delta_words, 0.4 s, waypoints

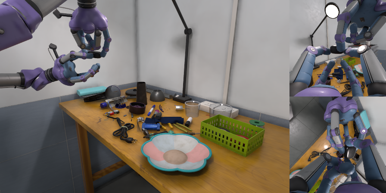R -205 55 751, -10 91 40, 76 -19 62, 1, tips 0 25 142, 53 -4 181, 3 46 184, 27 2 107. L -215 87 796, 96 -27 -7, -24 -67 -71, 44, tips 0 36 179, 39 -6 179, 0 -27 175, -26 0 175. Camera 351, 0 29 96, 100 2 0

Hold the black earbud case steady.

R right 2 up 8 away 3 tipaway 0 close 1t500506491i495504499m504494499r498498507 L up 1 close 15t500490496i488511495m500502499r502500499
